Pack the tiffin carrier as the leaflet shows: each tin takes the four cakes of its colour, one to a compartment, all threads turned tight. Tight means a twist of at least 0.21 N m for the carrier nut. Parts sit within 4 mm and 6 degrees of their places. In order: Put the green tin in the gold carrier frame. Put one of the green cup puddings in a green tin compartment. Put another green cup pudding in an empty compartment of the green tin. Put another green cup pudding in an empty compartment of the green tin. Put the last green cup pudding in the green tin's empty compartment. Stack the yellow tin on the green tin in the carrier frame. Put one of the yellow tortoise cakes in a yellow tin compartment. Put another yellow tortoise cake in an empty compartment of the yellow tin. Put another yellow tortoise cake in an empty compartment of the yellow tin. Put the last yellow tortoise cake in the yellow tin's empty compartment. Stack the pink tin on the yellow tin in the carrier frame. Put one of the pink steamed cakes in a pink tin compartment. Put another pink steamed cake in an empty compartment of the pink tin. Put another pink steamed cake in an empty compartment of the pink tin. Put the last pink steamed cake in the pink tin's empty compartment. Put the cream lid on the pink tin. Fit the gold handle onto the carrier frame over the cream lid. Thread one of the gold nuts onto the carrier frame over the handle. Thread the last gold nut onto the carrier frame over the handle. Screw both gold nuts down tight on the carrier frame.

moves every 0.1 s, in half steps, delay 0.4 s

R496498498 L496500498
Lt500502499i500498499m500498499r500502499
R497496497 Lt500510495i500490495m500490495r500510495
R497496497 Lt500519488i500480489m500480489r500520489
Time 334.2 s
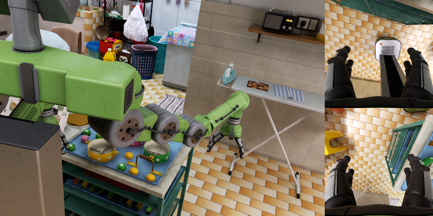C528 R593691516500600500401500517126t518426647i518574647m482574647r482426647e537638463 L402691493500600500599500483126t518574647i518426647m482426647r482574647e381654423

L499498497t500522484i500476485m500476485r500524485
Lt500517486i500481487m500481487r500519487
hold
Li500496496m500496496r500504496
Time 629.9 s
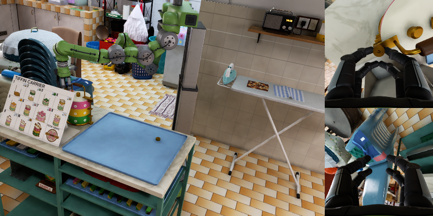C528 R410699795448585508540533414035t518474647i518525646m482525646r482474646e502695781 L373696643501600500560499420021t518518646i518481646m482494643r482507643e448638662

L506498516502596501500e501508507
L509500515500596500500e501510507
L510498513499596502500e504504506
L512500512500596500500e507506505
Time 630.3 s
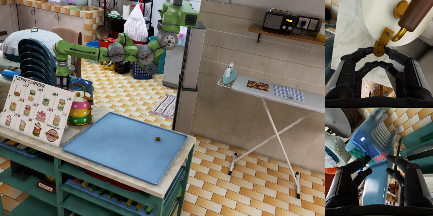C528 R410699795448585508540533414035t518474647i518525646m482525646r482474646e502695781 L372696645501600500496500400021t518518646i518481646m482494643r482507643e447635663

Re498500499 L515500511500596500500e508506506
L516500509500596500500
L515500506500590500500t500491497i500511497m500502499r500497499e509508504
L512498503500560500500t500497499i500504499m500501500r500499500e504510502
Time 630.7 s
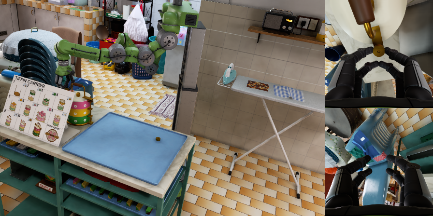C528 R410699795448585508540533414035t518474647i518525646m482525646r482474646e502694781 L373696648500600500432500427021t518518646i518481646m482494643r482507643e449637664

L507498503500526500500t500501500i500499500m500499500r500501500
L504500502t500501500i500499500m500499500r500501500
L504500502500502500500t500502500i500498500m500498500r500502500
Lt500502500i500498500m500497500r500503500
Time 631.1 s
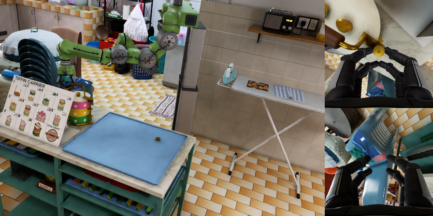C528 R410699795448585508540533414035t518474647i518525646m482525646r482474646e502695781 L375696649500600499401500484021t519518646i518481646m482494643r482507643e451639666

Lt500506500i500495500m500491501r500509501
Lt500505500m500487502r500512502
Lt500502500i500498500m500488503r500511503
L501498498i500499500m500491502r500508502
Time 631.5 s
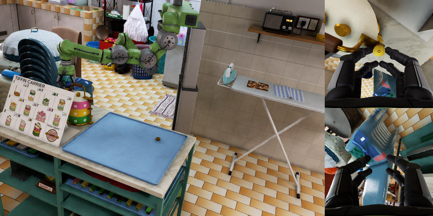C528 R410699795448585508540533414035t518474647i518525646m482525646r482474646e502695781 L376696650500600499400500491026t519521647i518479647m482492643r482509643e452639666

Lr500505501
Lm500497501r500503501
hold
hold
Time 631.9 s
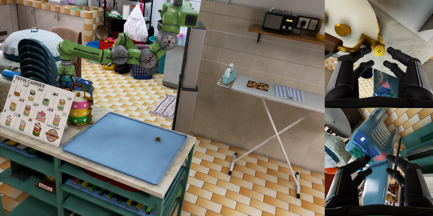C528 R410699795448585508540533414035t518474647i518525646m482525646r482474646e502695781 L376696650500600499400500491034t519525647i518475647m482479646r482521645e452639666

L502484501
L502468501t500501500i500499500m500499500r500501500
L504440502
L508416497
L524404485501496498500m500499500r500501500e504458491
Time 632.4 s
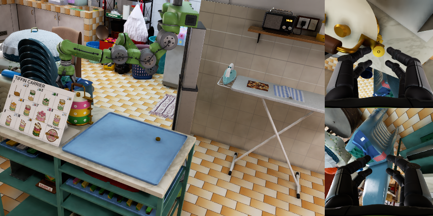C528 R410699795448585508540533414035t518474647i518525646m482525646r482474646e502695781 L375696649500600499400500491034t519525647i518475647m482475647r482525647e451639666

L548412466501492498500
L572442446501490498500
L592474431501488498500
L602494427501486498500
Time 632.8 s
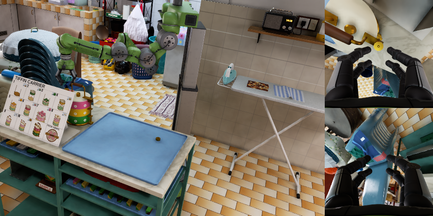C528 R410699795448585508540533414035t518474647i518525646m482525646r482474646e502695781 L376684649499600499400499491036t519526647i518474647m482475647r482525647e451633665

L606502429501486498500
L606508433502486496500
Re496500498 L606518438500486496500e566532485
Re497500503 L597546449499486497500e559558491
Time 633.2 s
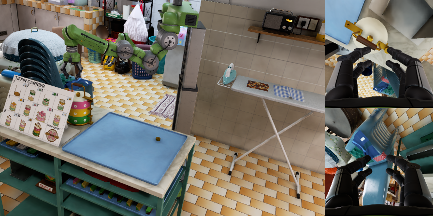C528 R410699795448585508540533414035t518474647i518525646m482525646r482474646e502695781 L389672639499600500401499484036t519526647i518474647m482474647r482526647e461630661

L587574457499488497500
L582584462502490496500
L586584464502490496500
L592582466499488497500
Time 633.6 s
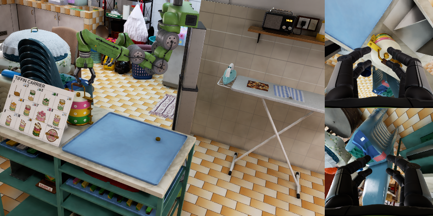C528 R410699795448585508540533414035t518474647i518525646m482525646r482474646e502695781 L411673625499600500404499474036t519526647i518474647m482474647r482526647e477635658

L592580471498488499500
L591578472500490500500
L592578475501490498500
L591580477499488497500
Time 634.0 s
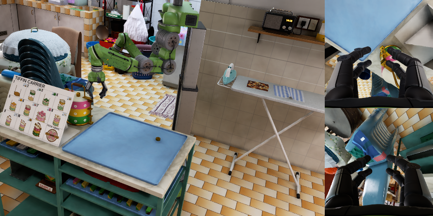C528 R410699795448585508540533414035t518474647i518525646m482525646r482474646e502695781 L429690616499600500406500466036t519526647i518474647m482474647r482526647e490650658

L590578479498488499500
L582572482500490500500
L573560484500492500500
L553542489
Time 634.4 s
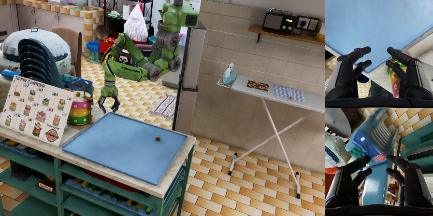C528 R410699795448585508540533414035t518474647i518525646m482525646r482474646e502695781 L448707610499600500409500458036t519526647i518474647m482474647r482526647e502662662

L533526495498496499500
L514510498
hold
L502500501
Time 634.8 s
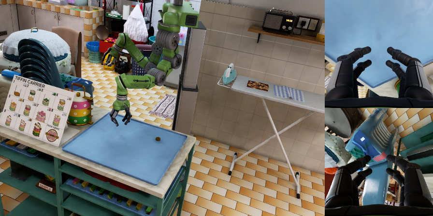C528 R410699795448585508540533414035t518474647i518525646m482525646r482474646e502695781 L465722605499600500413500451036t519526647i518474647m482474647r482526647e511670667

hold
B500500501
B503498507
B507495519
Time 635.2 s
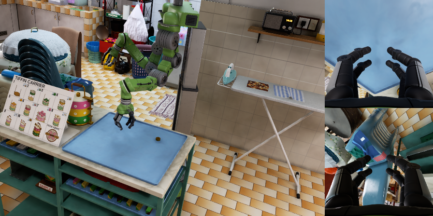C528 R410699795448585508540533414035t518474647i518525646m482525646r482474646e502695781 L470726604500600500413500450036t519526647i518474647m482474647r482526647e513672668

B513491532
B518488545
B522486556
B525484565
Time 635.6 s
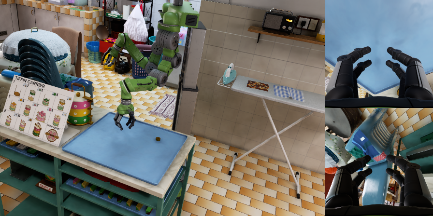C528 R410699794448585508541533415035t518474647i518525646m482525646r482474646e501695781 L470726604500600500414500449036t519526647i518474647m482474647r482526647e513672668

B528482571
B530481574
B530481576
B530482575
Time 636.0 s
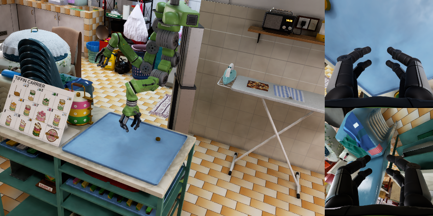C528 R395699781447585501551533420035t518474647i518525646m482525646r482474646e488695780 L480726601500600500421500439036t519526647i518474647m482474647r482526647e513672670

B528482571
B525484564
B522486556
B518489545
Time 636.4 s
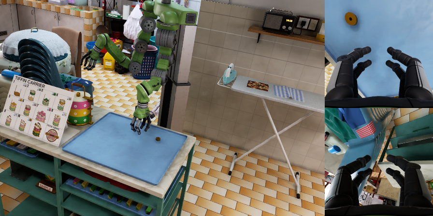C528 R374699756449585490567533433035t518474647i518525646m482525646r482474646e465695775 L496726598500600500436500423036t519526647i518474647m482474647r482526647e514672673

B512491532
B507495519
hold
hold
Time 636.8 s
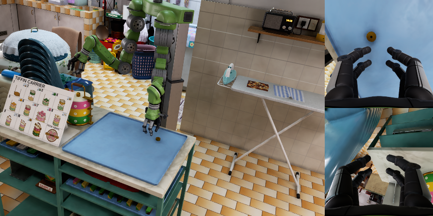C528 R361700730452585480579533448035t518474647i518525646m482525646r482474646e446695766 L511726598500600500452500412036t519526647i518474647m482474647r482526647e515672675

hold
hold
hold
hold
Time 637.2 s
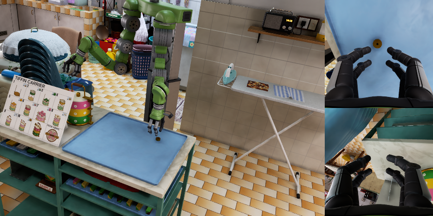C528 R358700721453585477582533453035t518474647i518525646m482525646r482474646e441695762 L516726599500600500458500409036t519526647i518474647m482474647r482526647e515672676

hold
hold
hold
hold
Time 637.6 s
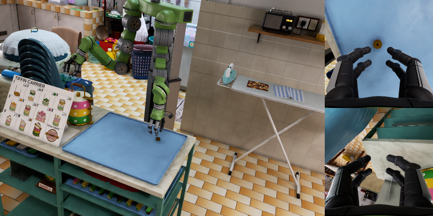C528 R358699721453585477582533453035t518474647i518525646m482525646r482474646e441695762 L516726599500600500458500409036t519526647i518474647m482474647r482526647e515672676

L503508503
L502520505
L504536506
L504546506
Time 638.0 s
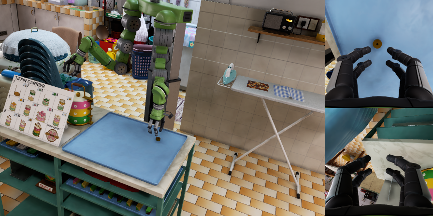C528 R358699721453585477582533453035t518474647i518525646m482525646r482474646e441695762 L516726599500600500458500409036t519526647i518474647m482474647r482526647e515672676

L505540504
L503526503t500497500i500503500m500503500r500497500
L501514503t500491500i500509500m500509500r500491500
L501508503t500490500i500509500m500509500r500491500
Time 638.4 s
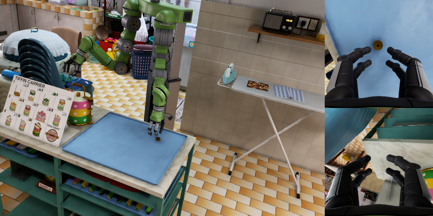C528 R358699721453585477582533453035t518474647i518525646m482525646r482474646e441695762 L516730600500600500458500409036t519526647i518474647m482474647r482526647e515673677

Lt500496498i500506498m500507498r500494498
Lt500494497i500511496m500510496r500490496
Lt500490496i500516494m500513495r500487495
Li500514495m500510496r500490496
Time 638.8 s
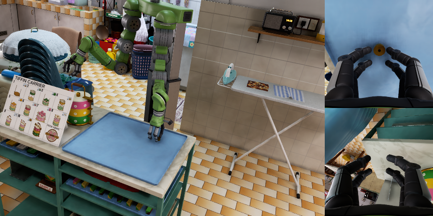C528 R358699721453585477582533453035t518474647i518525646m482525646r482474646e441695762 L516737600500600500458500409029t519522647i518477647m482477647r482523647e515676677

Lt500489497i500515495m500506498r500494498
hold
hold
hold
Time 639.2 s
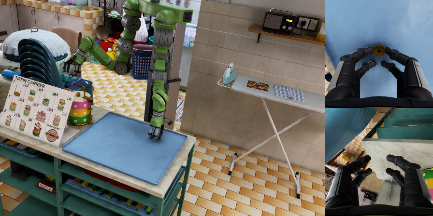C528 R358699721453585477582533453035t518474647i518525646m482525646r482474646e441695762 L517737600500600500458500409022t519519646i518481646m482489643r482511643e515676677

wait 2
L497486501500498500500
R498498499 L492472503500492500500
R493496495500502500500 L474460508500472500500
R487494490 L452458516500450500500
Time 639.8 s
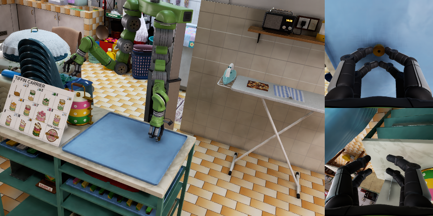C528 R358699721453585477582533453035t518474647i518525646m482525646r482474646e441695762 L517737600500600500458500409021t519518646i518481646m482493642r482507642e515676678

R478494481500504500500 L429470523500428500500
R470492474501506498500 L414488526502414501500
R466490463502508496500 L407498527502408501500
R464490453502508495500 L408498525501406503500
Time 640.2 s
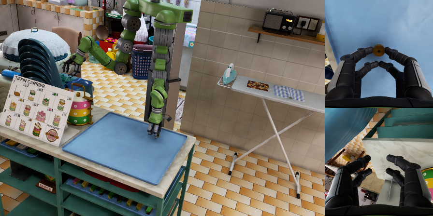C528 R357699720453585478581533452035t518474647i518525646m482525646r482474646e440695762 L513731601500600499471499404021t519518647i518481646m482493642r482507642e514675678

R464488443503510493500 L410498526499404502500
R466486434504510491500 L409498528501406503500
R471486422505512489500 L407488527501406503500
R479486414505512485500 L407474527501406503500
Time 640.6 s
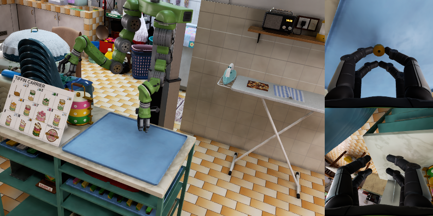C528 R350698713453586481580532449035t518474647i518525646m482525646r482474646e433692757 L494729606501600499533499406021t519518647i518481646m482493642r482507642e512677680

R489486406505514483500 L410452526502406501500
R501484400504514482500 L410434526502406501500
R516482395504514482500 L410424526499406502500
R526480396503514479500 L412420527501408503500
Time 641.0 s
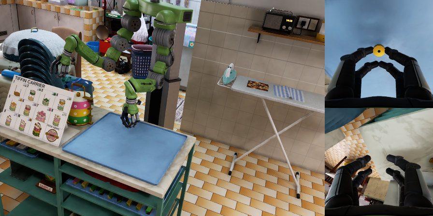C528 R343696698459591488578527443035t518474647i518525646m482525646r482474646e421684745 L474727612501600499586499449021t519518647i518481646m482493642r482507642e509680680

R541480398503514479500 L412418527501410503500
R550480402501514478500 L412418527502410501500
R557480411500514480500 L416418526502414501500
R561480422499514482500 L421422524499420502500
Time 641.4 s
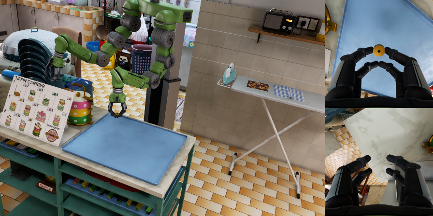C528 R344693676472596496574519436035t518474647i518525646m482525646r482474646e412670729 L455714617501600499599499516021t519518647i518481646m482493642r482507642e502678674

R562482438498512484500 L436434520499434502500
R561484451498510484500 L453448517499448502500
R555486465499508488500 L468468512501464503500
R547486477498506490500 L479484508501476503500
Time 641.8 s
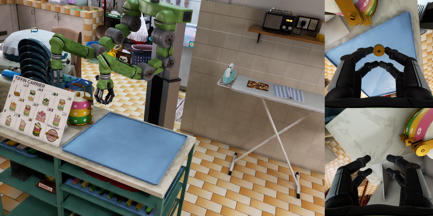C528 R355689655487599500569509428035t518474647i518525646m482525646r482474646e409654714 L436697622501600500569499572021t519518647i518481646m482493642r482507642e491663670

R536490488499504493500 L489494506500486500500
R525492493498502495500 L496498505500494500500
R514496498 L498498504499498502500
R508496501
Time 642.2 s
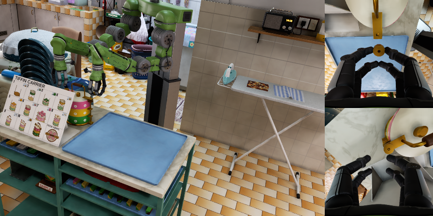C528 R367687645496600501564503423035t518474647i518525646m482525646r482474646e412644706 L426688625500600500540499591021t519518647i518481646m482493642r482507642e484653668

R505496504501500498500
L501498503500500500500
hold
hold
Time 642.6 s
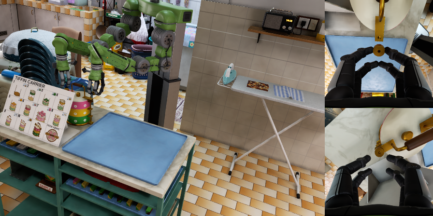C528 R372686642500600500563500422035t518474647i518525646m482525646r482474646e413644705 L425688625500600500536500593021t519518647i518481646m482493642r482507642e483653668

hold
hold
hold
R501496507 L500498504
R501492507
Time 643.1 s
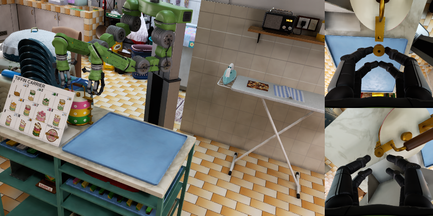C528 R372685642500600500563500422035t518474647i518525646m482525646r482474646e413643705 L425688625500600500536500593021t519518647i518481646m482493642r482507642e483653668

R501494507
hold
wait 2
L500500504
L496500505
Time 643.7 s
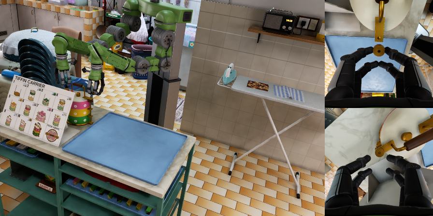C528 R372685643500600500563500422035t518474647i518525646m482525646r482474646e413643705 L425688625500600500536500593021t519518647i518481646m482493642r482507642e483653668

L490502507e490498498
L485504509e487498499
L484506512e487500499
L484506511e487502499
L488506508e489502500
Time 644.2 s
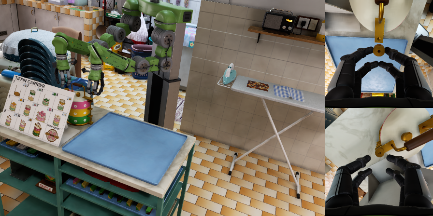C528 R372685643500600500563500422035t518474647i518525646m482525646r482474646e413643705 L424688625500600500536500593021t519518647i518481646m482493642r482507642e483653668

L495508507e494504499
L500508504e496504498
L501506503e498504499
L501504503
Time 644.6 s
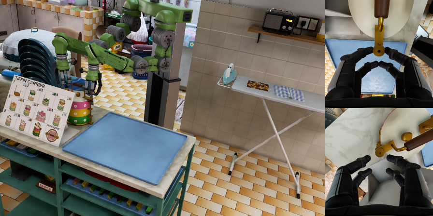C528 R372685643500600500563500422035t518474647i518525646m482525646r482474646e413643705 L420690627500600500536500593021t519518647i518481646m482493642r482507642e481653668

L501504503
L501504503
L501504503
hold
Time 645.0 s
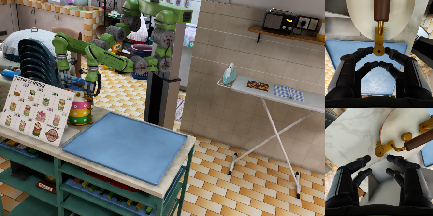C528 R372685643500600500563500422035t518474647i518525646m482525646r482474646e413643705 L420692627500600500536500593021t519518647i518481646m482493642r482507642e481653668

hold
hold
L501504503
L501512503
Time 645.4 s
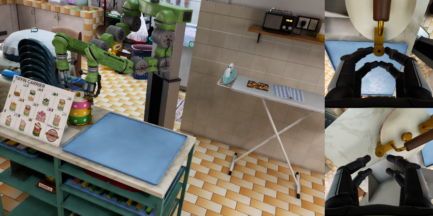C528 R372685643500600500563500422035t518474647i518525646m482525646r482474646e413643705 L420693627500600500536500593021t519518647i518481646m482493642r482507642e481654668

L501512503
L501508503500504500500
L499504497500530500500
L498500495500558500500
L493498495499570502500
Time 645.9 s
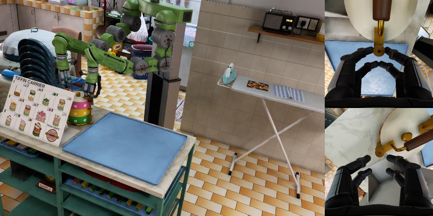C528 R372685643500600500563500422035t518474647i518525646m482525646r482474646e413643705 L420694627500600500536500593021t519518647i518481646m482493642r482507642e481655668

L492498494497572501500
L493498495498572499500
Re499496497 L491498496500574500500t500489495i500513495e492478494
L490498498500574500500e493480495
